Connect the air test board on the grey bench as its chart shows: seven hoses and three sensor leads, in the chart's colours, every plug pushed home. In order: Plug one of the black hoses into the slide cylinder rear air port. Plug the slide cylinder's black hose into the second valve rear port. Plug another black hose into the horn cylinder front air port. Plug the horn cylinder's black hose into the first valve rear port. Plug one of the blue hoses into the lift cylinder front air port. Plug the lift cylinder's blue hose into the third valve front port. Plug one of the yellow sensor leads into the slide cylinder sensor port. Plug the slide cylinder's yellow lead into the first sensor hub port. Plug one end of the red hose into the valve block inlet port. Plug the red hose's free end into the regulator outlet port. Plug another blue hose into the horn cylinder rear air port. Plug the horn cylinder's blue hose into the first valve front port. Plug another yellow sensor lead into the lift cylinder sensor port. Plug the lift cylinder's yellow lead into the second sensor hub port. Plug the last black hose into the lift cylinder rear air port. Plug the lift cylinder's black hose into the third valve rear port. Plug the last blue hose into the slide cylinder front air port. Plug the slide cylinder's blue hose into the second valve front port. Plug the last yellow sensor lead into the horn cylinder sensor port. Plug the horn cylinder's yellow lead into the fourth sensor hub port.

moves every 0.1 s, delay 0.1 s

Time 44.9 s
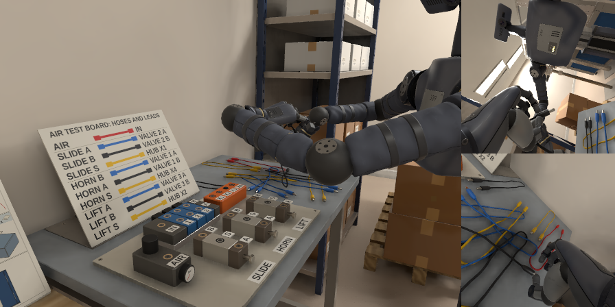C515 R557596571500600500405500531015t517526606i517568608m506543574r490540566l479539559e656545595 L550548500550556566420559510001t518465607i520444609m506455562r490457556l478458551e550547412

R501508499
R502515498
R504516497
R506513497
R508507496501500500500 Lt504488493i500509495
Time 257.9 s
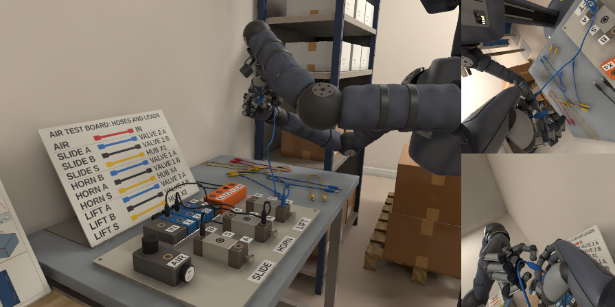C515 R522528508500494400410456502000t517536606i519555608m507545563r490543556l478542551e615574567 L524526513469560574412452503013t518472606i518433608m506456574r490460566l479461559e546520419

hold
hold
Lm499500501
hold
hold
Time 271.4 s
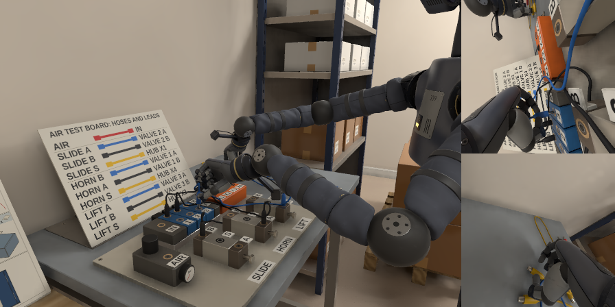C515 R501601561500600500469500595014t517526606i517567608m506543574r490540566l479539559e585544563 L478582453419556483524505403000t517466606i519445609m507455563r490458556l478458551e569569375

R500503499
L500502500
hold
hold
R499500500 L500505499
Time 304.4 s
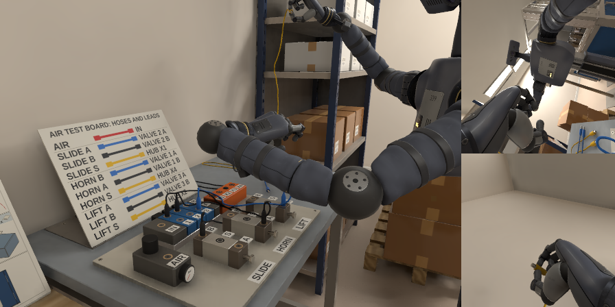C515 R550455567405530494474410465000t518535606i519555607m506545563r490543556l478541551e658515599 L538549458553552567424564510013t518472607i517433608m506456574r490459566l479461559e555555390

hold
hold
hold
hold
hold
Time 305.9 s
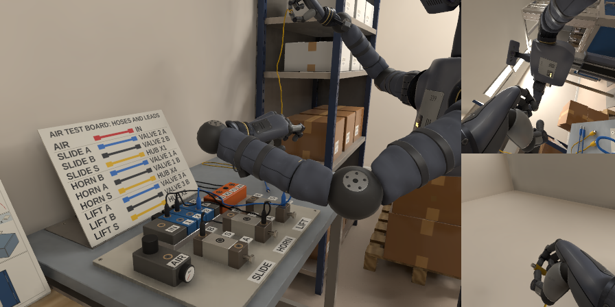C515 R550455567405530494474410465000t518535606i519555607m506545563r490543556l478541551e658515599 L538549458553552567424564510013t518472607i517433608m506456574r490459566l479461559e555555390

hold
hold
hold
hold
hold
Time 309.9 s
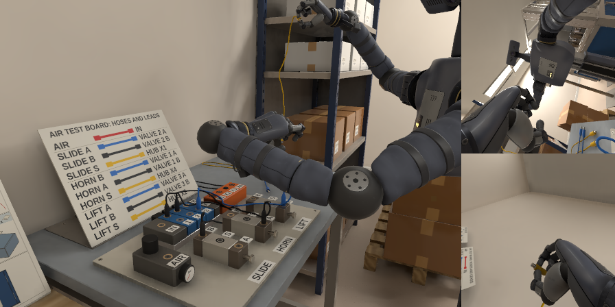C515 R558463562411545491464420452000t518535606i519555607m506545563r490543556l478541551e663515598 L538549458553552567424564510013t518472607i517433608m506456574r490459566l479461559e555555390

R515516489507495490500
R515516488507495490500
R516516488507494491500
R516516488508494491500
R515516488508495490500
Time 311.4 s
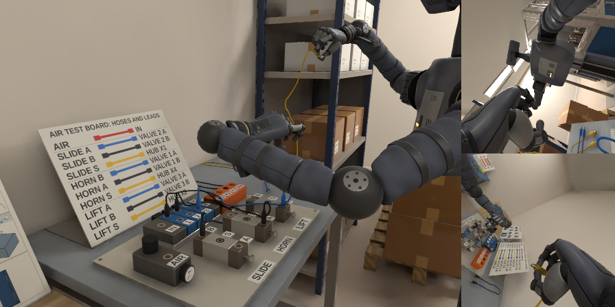C515 R571495545431572490455447428000t518535606i519555607m506545563r490543556l478541551e673517596 L538549458553552567424564510013t518472607i517433608m506456574r490459566l479461559e555555390

R472520467495489506500
R469520465495487507500
R470521464495486507500 L500500500
R474522465494486507500
R477522468494485508500
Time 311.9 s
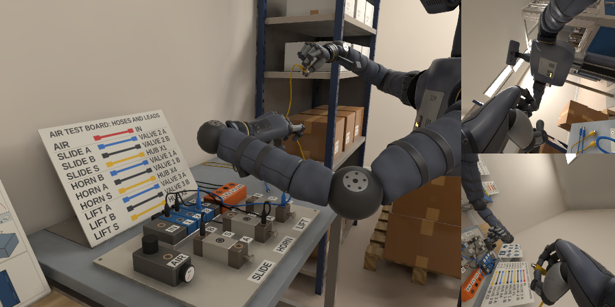C515 R556506526429562468479437425000t518535606i519555607m506545563r490543556l478541551e660516598 L538549459553552567424564510013t518472607i517433608m506456574r490459566l479461559e555555390

R482522472494485508500
R486522475495485508500 L500500502
R491521479495485509500e470531496 L502500511500499500500
R495521481494484509500e473543493 L503500521
R498522485493485508500e475547488 L504500531500498500500
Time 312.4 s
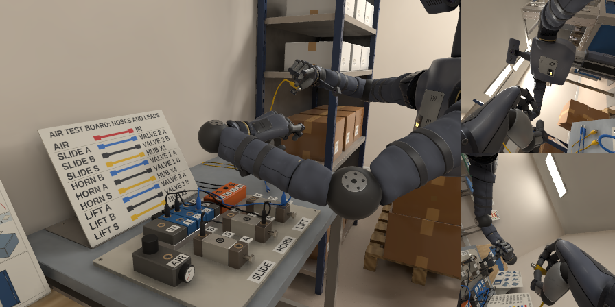C515 R548518510434547442510429431000t518535606i519555607m506545563r490543556l478541551e641526599 L539549462552552567424564509013t518472607i517433608m506456574r490459566l479461559e555555391

R499522486494485508500e478547485 L504500537500497500500
R499521486494485508500e477548480 L505500532500497500500
R499521485494485508500e477547476 L503499523
R499522484495484508500e476546471 L502500512
R499521484495484508500e475543467 L501500503501499500500
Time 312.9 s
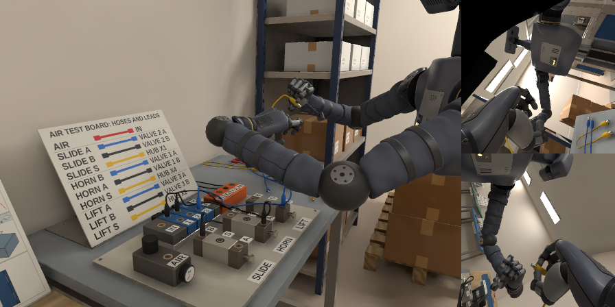C515 R548529502448529419540425447000t518535606i519555607m506545563r490543556l478541551e628552589 L541549478550552569424564506013t518472607i517433608m506456574r490459566l479461559e553555400

R498521484494485507500e476539463 L500500500
R499521484494485507500e476535460
R499521484495485508500e476531458
R498521485495485508500e476526456
R498521484495484507500e476518458
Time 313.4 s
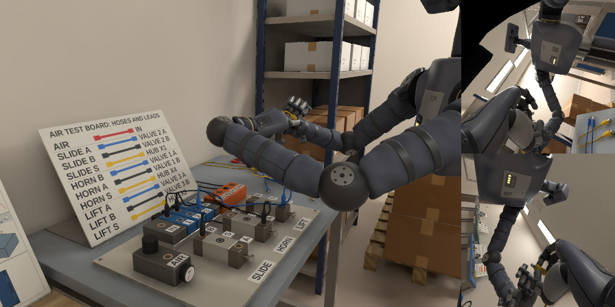C515 R548541493471513405564429471000t518535606i519555607m506545563r490543556l478541551e615574568 L541549478549552570424564506013t518472607i517433608m506456574r490459566l479461559e554556400

R499520484495484507500
R499517486496487507500
R499513489497490505500
R500507494498494503500
hold
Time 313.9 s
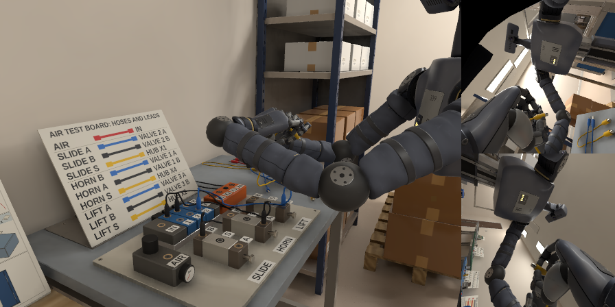C515 R548549485494502400576435494000t518535606i519555607m506545563r490543556l478541551e604579551 L540549478549552570424564506013t518472607i517433608m506456574r490459566l479461559e554556400

R500500500501500500500
hold
hold
hold
hold
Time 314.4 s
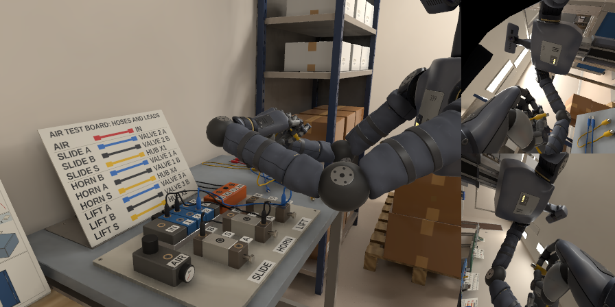C515 R548550485495502400576436494000t518535606i519555607m506545563r490543556l478541551e603578550 L541549478549552570424564506013t518472607i517433608m506456574r490459566l479461559e554556400

hold
hold
hold
hold
hold
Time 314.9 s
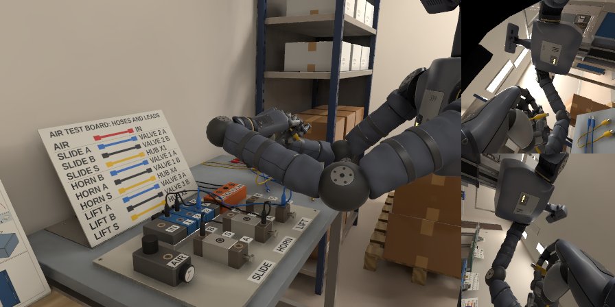C515 R548550485495502400576436494000t518535606i519555607m506545563r490543556l478541551e603578550 L541549478549552570424564506013t518472607i517433608m506456574r490459566l479461559e554556400

hold
hold
hold
hold
hold
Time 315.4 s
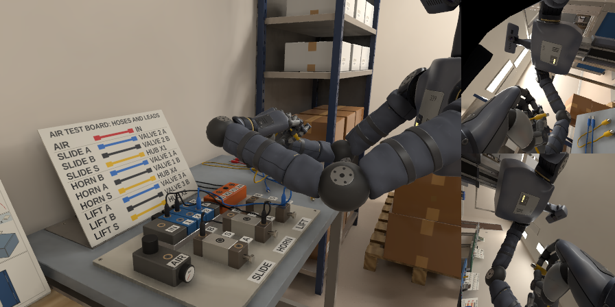C515 R548550485495502400576436494000t518535606i519555607m506545563r490543556l478541551e603578550 L541549478549552570424564506013t518472607i517433608m506456574r490459566l479461559e554556400

hold
hold
hold
hold
hold
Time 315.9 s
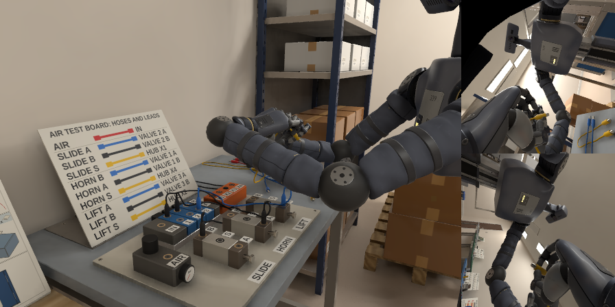C515 R548550485495502400576436494000t518535606i519555607m506545563r490543556l478541551e603578550 L541549478549552570424564506013t518472607i517433608m506456574r490459566l479461559e554556400

hold
hold
hold
hold
hold
hold
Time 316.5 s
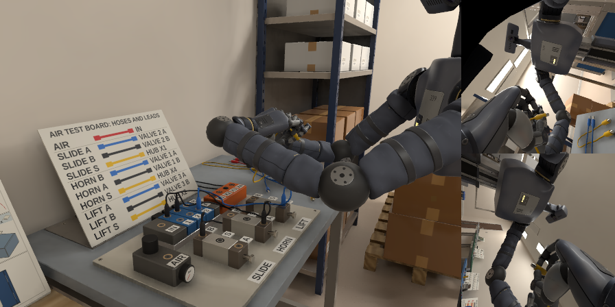C515 R548550485495502400576436494000t518535606i519555607m506545563r490543556l478541551e603578550 L541549478549552570424564506013t518472607i517433608m506456574r490459566l479461559e554556400

hold
hold
hold
hold
hold
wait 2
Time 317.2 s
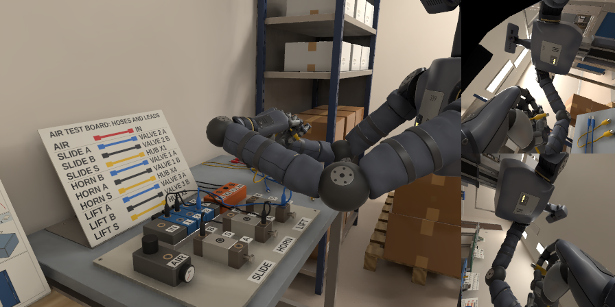C515 R548550485495502400576436494000t518535606i519555607m506545563r490543556l478541551e603578550 L541549478549552570424564506013t518472607i517433608m506456574r490459566l479461559e554556400

hold
hold
hold
hold
hold
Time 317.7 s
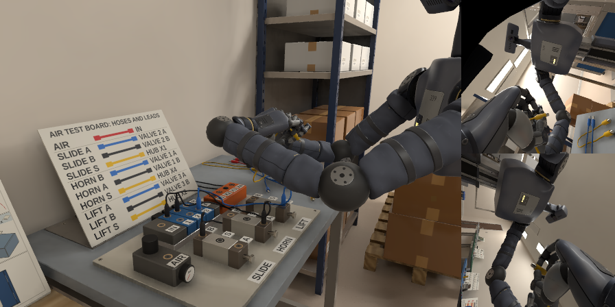C515 R548550485495502400576436494000t518535606i519555607m506545563r490543556l478541551e603578550 L541549478549552570424564506013t518472607i517433608m506456574r490459566l479461559e554556400

hold
hold
hold
hold
hold
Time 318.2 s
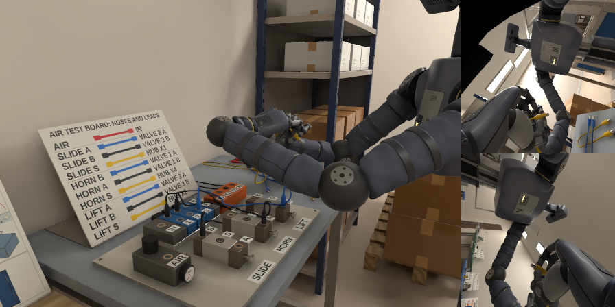C515 R548550485495502400576436494000t518535606i519555607m506545563r490543556l478541551e603578550 L541549478549552570424564506013t518472607i517433608m506456574r490459566l479461559e554556400

L508499507499500500500
L515498514
L515498519499500501500
L512498522
L507498520
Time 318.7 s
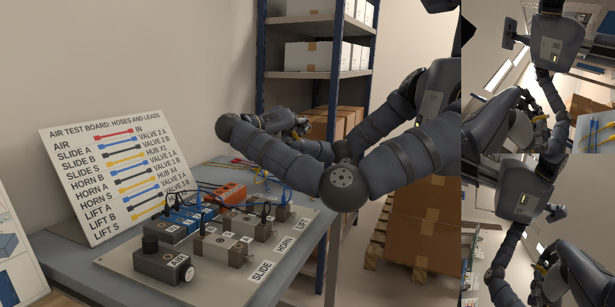C515 R548550485495502400576436494000t518535606i519555607m506545563r490543556l478541551e603578550 L546549485549553569423564505013t518472607i517433608m506456574r490459566l479461559e554557402

L503499515
L500500508500500500500
hold
Lt500501500
hold
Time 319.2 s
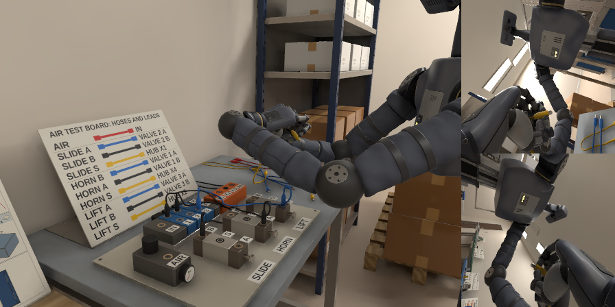C515 R548550485495502400576436494000t518535606i519555607m506545563r490543556l478541551e603578550 L547548490549553569423564505012t518472607i517433608m506456574r490459566l479461559e554557407

hold
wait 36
Lt500497500i500503500
Lt500495500i500505500
hold
Lt500497500i501505500
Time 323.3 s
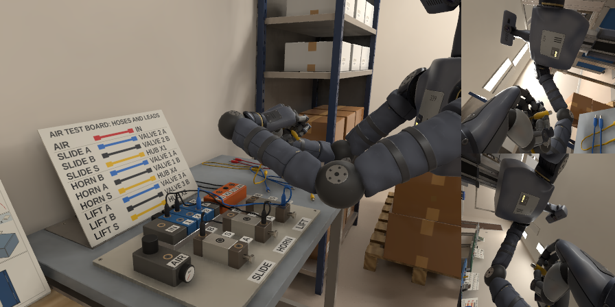C515 R548550485495502400576436494000t518535606i519555607m506545563r490543556l478541551e603578550 L547548490549553569423564505010t518471607i517435608m506456574r490459566l479461559e554557407

Li501505500
Lt500499500i501505500
Lt500498500i500505500
Lt500497500i500505500
Lt500502500i500505500
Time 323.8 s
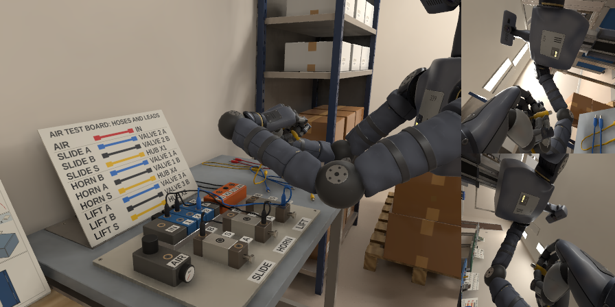C515 R548550485495502400576436494000t518535606i519555607m506545563r490543556l478541551e603578550 L547548490549553569423564505003t518467607i519442608m506457574r490459566l479461559e554557407

Lt501493496i502507496m500500499r500500499l500500499
Lt502485491i503514490m500500497r500500497l500500497
Lt503477487i505519485m500500497
Rt503515492i503484489 Li504520485m500500497r500500497
Rt501506497i501493496 Lm500500497r500500497l501499498
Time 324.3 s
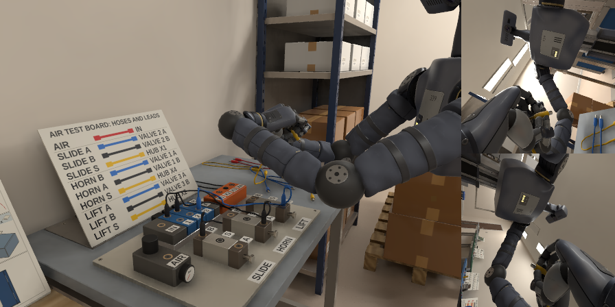C515 R548550485495502400576436494000t518535606i519555607m506545563r490543556l478541551e603578550 L547548490549553569423564505001t518466606i519444608m506456572r490459564l479461557e554557407

Rt500499500i500501500 Lm500500497l501499498
Rt500498500i500502500 Lt502482489i504517487m500500497r500500497l501499498
Rt500496502i500503500 Lt502486492i503514491m500500497l500500498
Rt500496501i500503500 Lt501490495i502510494m500500497r500499497l500500498
Rt500494501i499507500m500499505r500500503l500499503 Lm500500497l500500498
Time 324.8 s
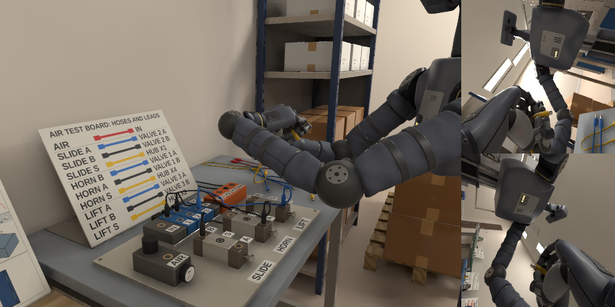C515 R548550485494502400576436494004t518532606i519558607m506545563r490543556l478541551e603578550 L547548490549553569423564505000t517465606i519444609m506456567r490459560l479460554e554557407

Rt500496499m500499506r500498506 Lm500500497r500499497l500499498
Rt500499499m500500506r500499504l501497504
Rm500500506r500497504l501499504 Lm500499498r500499498l500499499
R500500501t499499500i499503500m500500505r500498504l501499504
R500500510m500500504
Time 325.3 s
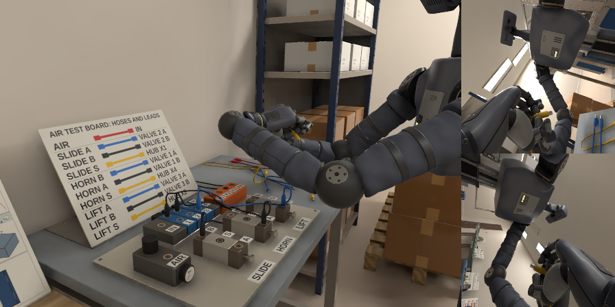C515 R548550485495502400576436494011t518528606i518565608m506544570r490541561l479539556e603578550 L547548490549553569423564505000t517465607i518444609m506456563r490458556l478459551e554557407

R499501521l500500502
R497503525m500500501r500501502
R495505522l500500501
R496504513
hold
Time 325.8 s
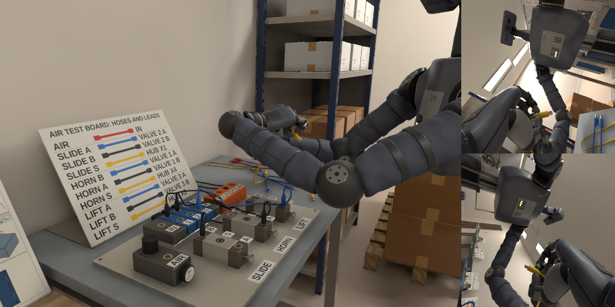C515 R547551495494502400576436494014t517526606i517568608m506544574r490540566l479539559e603577553 L547548490549553569423564505001t517465607i518444609m506455562r490458556l478458551e554557407

hold
hold
R500501503502504496500
R500502506505507493500e514500516
R500502508507509491500
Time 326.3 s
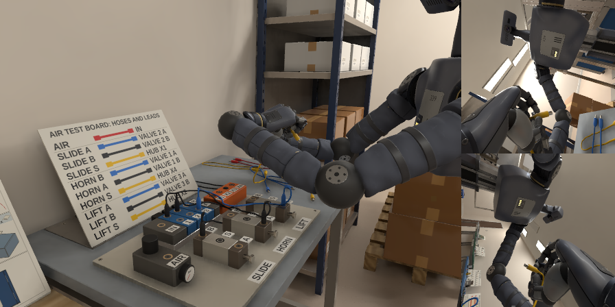C515 R546552497491505401573433490014t517526606i517568608m506544574r490541566l479539559e604577554 L547548490549553569423564505001t517465607i518444609m506455562r490458556l478458551e554557407

R500502509508511489500
R500503509508512488500e523505513
R500503509508512488500e523506510
R500503509508512488500
R500503509509512489500
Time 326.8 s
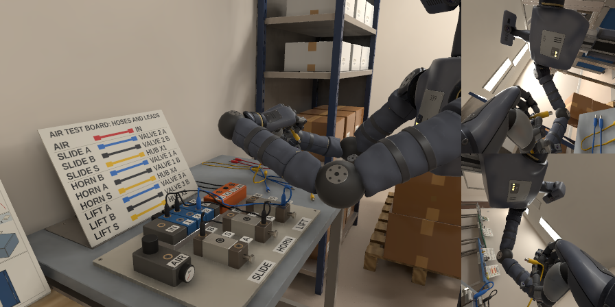C515 R545554502473524407553423465014t517526606i517568608m506544574r490541566l479539559e615578563 L547548490549553569423564505001t517465607i518444609m506455562r490458556l478458551e554557407

R500503509509511489500
R500503509508511488500
R499503508508512488500
R499503508508512489500
R500503508508511489500
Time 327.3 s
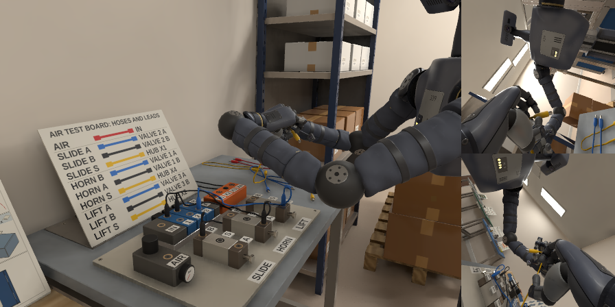C515 R544557507462546420524421443014t517526606i517568608m506544574r490541566l479539559e626574573 L547548490549553569423564505001t517465607i518444609m506455562r490458556l478458551e554557407

R499503508508511489500
R499503508508512488500
R499503508508512488500e511476521
R498503508509511489500 Le499498498
R498503509509511489500
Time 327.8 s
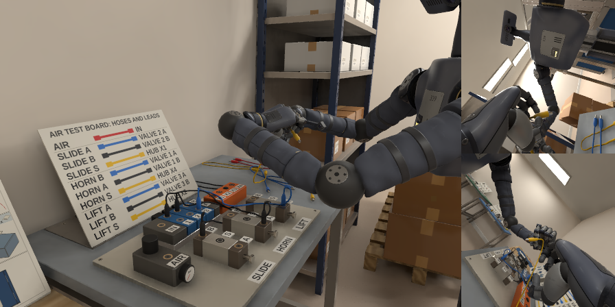C515 R544560512459567438493430429014t517526606i517568608m506544574r490541566l479539559e634564584 L547548490549553569423564505001t517465607i518444609m506455562r490458556l478458551e554557407

R498502508508512489500 L500500500
R498502508508512489500
R498503508508512488500
R498503508508512488500
R498503508509511488500
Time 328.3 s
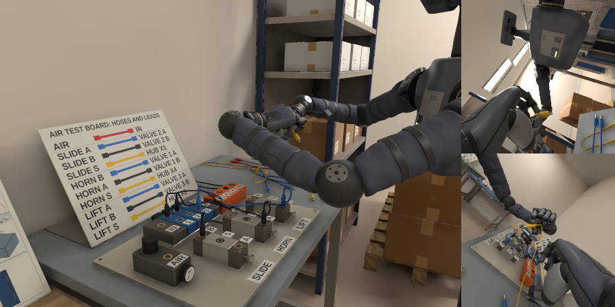C515 R542562518464584458462446425014t517526606i517568608m506544574r490541566l479539559e636550592 L547548490549553569423564505001t517465607i518444609m506455562r490458556l478458551e554557406

R498503507509511488500
R497504507508512489500
R497504508508512489500
R497503508509512488500
R497503508509512488500
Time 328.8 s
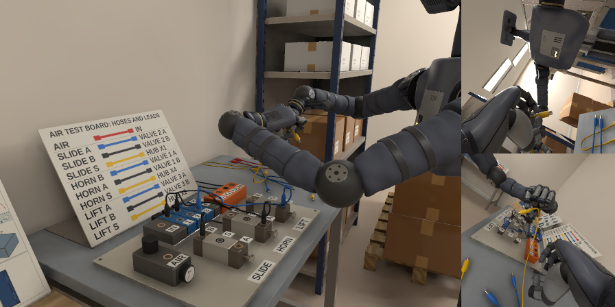C515 R541565523478595480436470429014t517526606i517568608m506544574r490541566l479539559e632543594 L547548490549553569423564505001t517465607i518444609m506455562r490458556l478458551e554557406

R497505510508512489500
R496507512507513490500
R496508516506515491500
R496509518505516492500
R496510521503517494500
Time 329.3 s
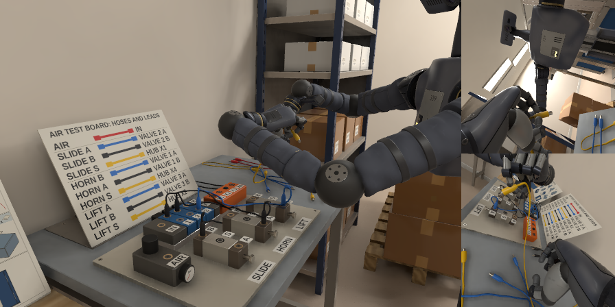C515 R540569531494600496416493446014t517526606i517568608m506544574r490541566l479539559e625541593 L547548490549553569423564505001t517465607i518444609m506455562r490458556l478458551e554557406

R495512524502517496500
R495514527502518497500
R495514527501518499500
R495514528501518500500
R495514529501518500500
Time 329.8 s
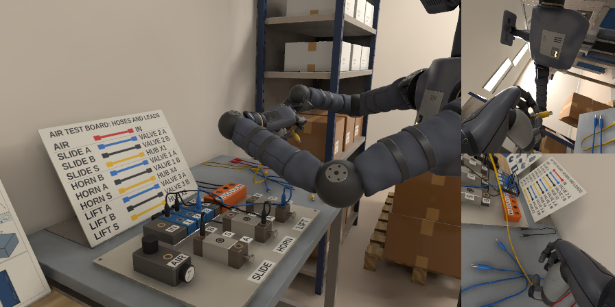C515 R538576545500600500403500477014t517526606i517568608m506544574r490541566l479539559e628541593 L547548490549553569423564505001t517465607i518444609m506455562r490458556l478458551e554557406

R495514528500518500500
R496515528500518500500
R496521526501517500500
R496527521501514500500
R498530511500508500500
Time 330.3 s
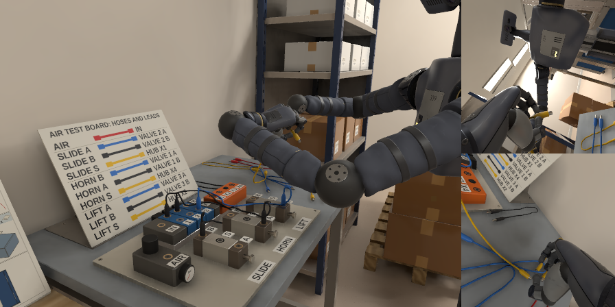C515 R535586560500600500401500511014t517526606i517568608m506544574r490541566l479539559e632542594 L547548490549553569423564505001t517465607i518444609m506455562r490458556l478458551e554557406

R499528503 Lt502490495r500499500
R500518500
hold
hold
hold
hold
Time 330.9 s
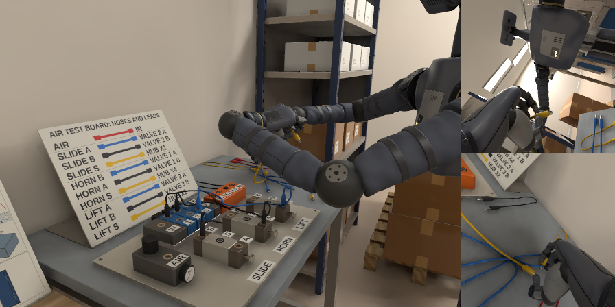C515 R535595562500600500401500515014t517526606i517568608m506544574r490541566l479539559e632546593 L547548490549553569423564505001t517465607i519444609m506455562r490457556l478458551e554557406

R503506499
R505513498
R504515499
R502513500
R504511499
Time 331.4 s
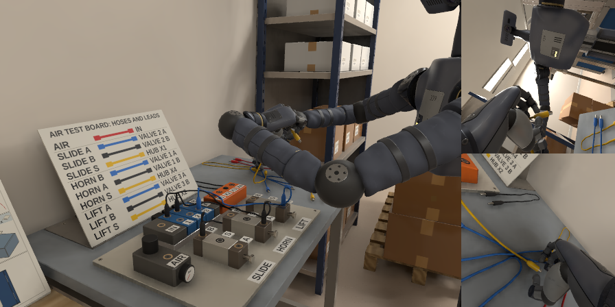C515 R536600562500600500401500515014t517526606i517568608m506544574r490541566l479539559e634547593 L547548490549553569423564505001t517465607i519444609m506455562r490457556l478458551e554557406

R505509499
R504505499
hold
hold
L500500500
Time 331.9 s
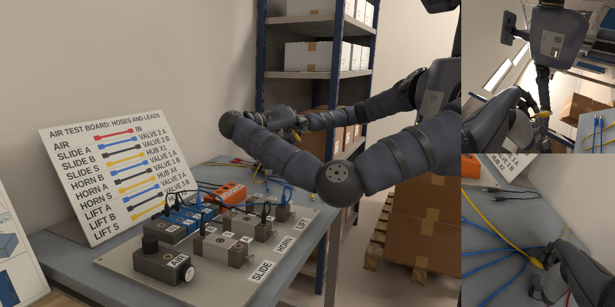C515 R537603562499600500401499515015t517526606i517569607m506544574r490541566l479539559e635548593 L547548490549553569423564505001t517465607i519444609m506455562r490457556l478458551e554557406

Ri500498501
Rt500502500
Rt501505500i501495501
Ri500499500
Ri500501500
